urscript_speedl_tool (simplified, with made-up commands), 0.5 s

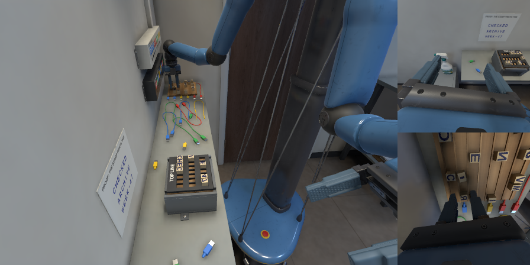R -168 495 1167, 1 100 -8, 98 0 20, 30. L 174 260 146, -91 42 -6, 1 16 99, 94. Base. Camera 552, -2 59 80, 100 3 0

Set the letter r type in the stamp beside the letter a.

right: speedl(in_tool([0.003, -0.001, 0.027, 0.00, 0.00, 0.00]), a=5)
right: rq_move(173)
left: speedl(in_tool([0.000, 0.000, 0.000, 0.00, 0.00, 0.00]), a=5)
left: rq_move(0)
set_base([0.000, 0.000, 0.000])
